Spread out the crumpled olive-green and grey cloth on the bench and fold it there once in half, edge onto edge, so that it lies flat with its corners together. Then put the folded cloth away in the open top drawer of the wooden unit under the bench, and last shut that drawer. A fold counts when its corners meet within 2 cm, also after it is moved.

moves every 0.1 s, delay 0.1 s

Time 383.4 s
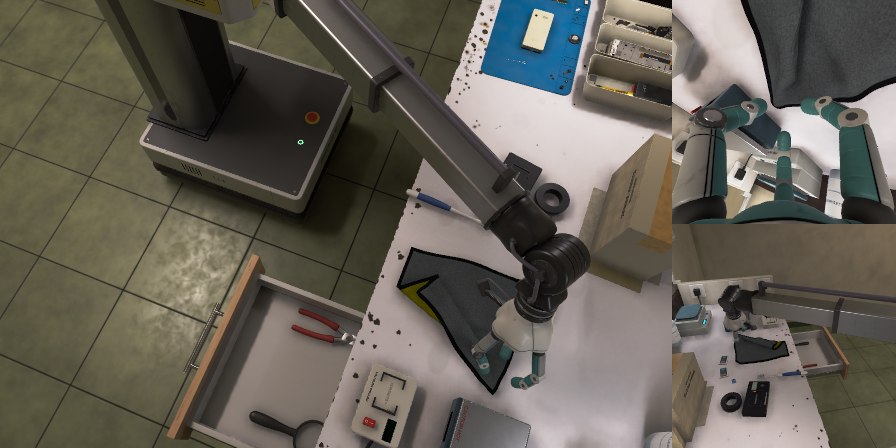C567 R574731278490586451599512501045t500470646i527515647m473516646e565678329

R478495517500515461500
R477495518506515459500
R477495517514515459500
R477495516520514462500
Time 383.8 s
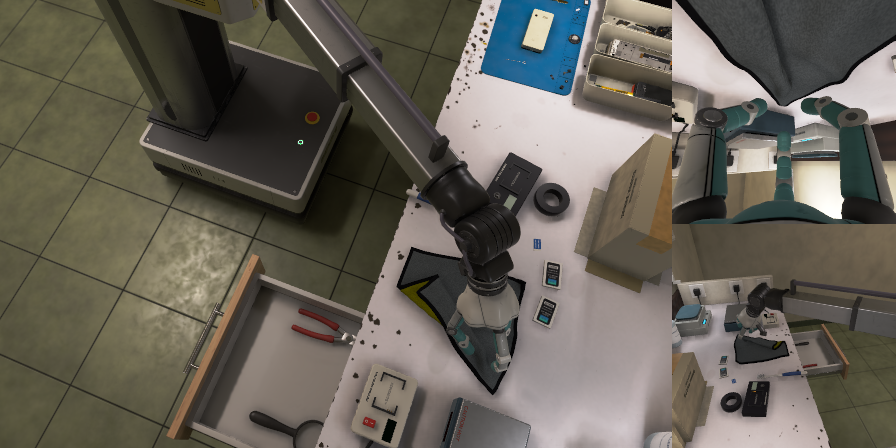C567 R566728286525581448587457476045t500470646i527515647m473516646e534678340

R478496515526513466500
R480496515531513471500
R481499514537514477500
R482500514541514483500
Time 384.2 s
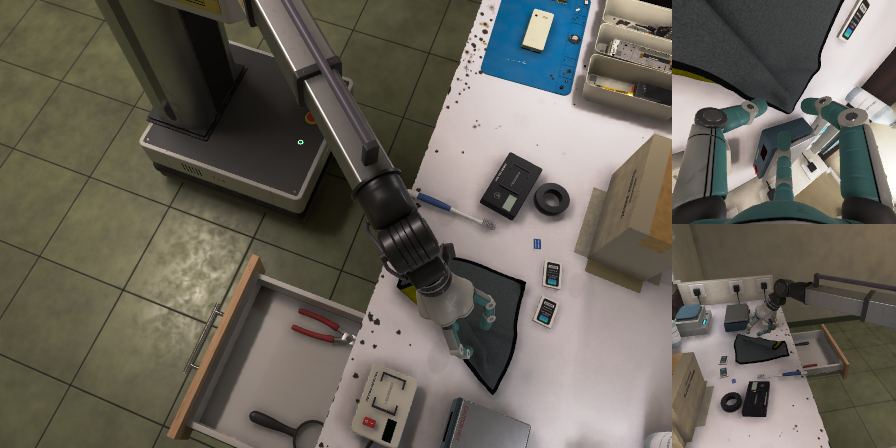C567 R558727293554579471555441441045t500470646i527515647m473516646e513678332

R482501514544514490500
R482501514545514497500
R482502513545515505500
R483501513543515511500
